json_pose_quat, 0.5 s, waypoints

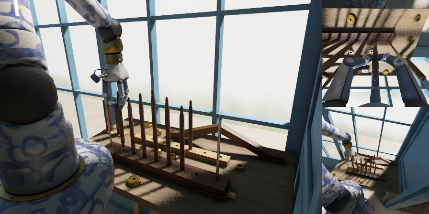R 412 113 223, 1 0 -100, 49 87 0, 10, tips 0 -13 145, 11 6 146, -11 6 146. Base. Camera -124 -413 473, 79 51 -34, 53 -85 -4
{"arm": {"position": [0.412, 0.113, 0.223], "rotation": [0.002, 0.255, 0.967, 0.002], "gripper": 0.010, "thumb": [0.000, -0.013, 0.145], "index": [0.011, 0.006, 0.146], "middle": [-0.011, 0.006, 0.146]}, "base": [0.000, 0.000, 0.000]}

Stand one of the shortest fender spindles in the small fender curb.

{"arm": {"position": [0.412, 0.113, 0.219], "rotation": [0.002, 0.254, 0.967, 0.002], "gripper": 0.000, "thumb": [0.000, -0.006, 0.142], "index": [0.000, 0.000, 0.139], "middle": [0.001, 0.000, 0.139]}}
